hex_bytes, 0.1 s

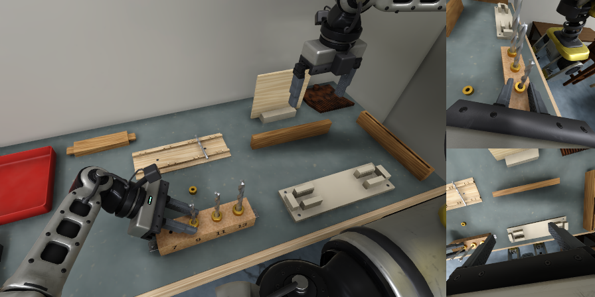R 217 341 473, 0 100 0, 94 0 34, 110. L -55 519 260, 82 57 -1, -1 0 -100, 31. Base. Camera 577, 2 74 67, 100 -3 0

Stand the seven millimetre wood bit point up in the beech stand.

8008008008008008000008087CF75E8247E67B9B8E800800800
